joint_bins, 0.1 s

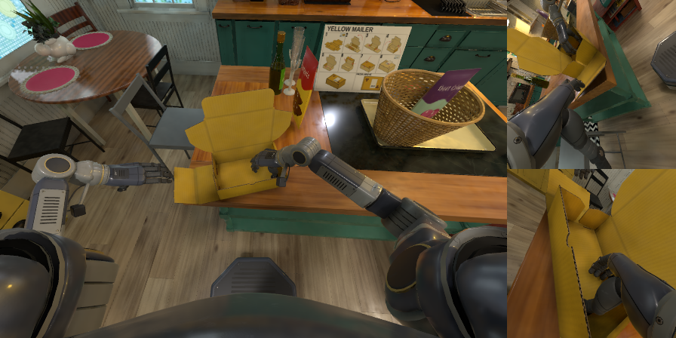R joints 44 47 -89 92 55 -55 -20, 474 -44 19, 9 -2 -100, 45 89 2, 56, tips 15 11 125, 21 82 125, 5 83 125, -13 83 122, -27 85 109. L joints 93 47 -74 88 84 -87 -95, 401 380 52, 26 3 -97, -22 98 -3, 96, tips 15 36 107, 21 -130 107, 4 -130 108, -13 -131 104, -31 -125 83. Torso joints 639. Base. Head 0 57. Camera 99 1 627, 54 0 -84, 0 -100 0

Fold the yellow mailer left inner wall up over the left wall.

128 128 128 128 128 128 128 110 128 128 128 128 128 128 128 128 128 128 128 128 128 128 128 128 123 126 123 124 131 123 255 128 128 128 128 128 128 128 128 128 128 128 128 128 128 128 128 128 128 128 128 128
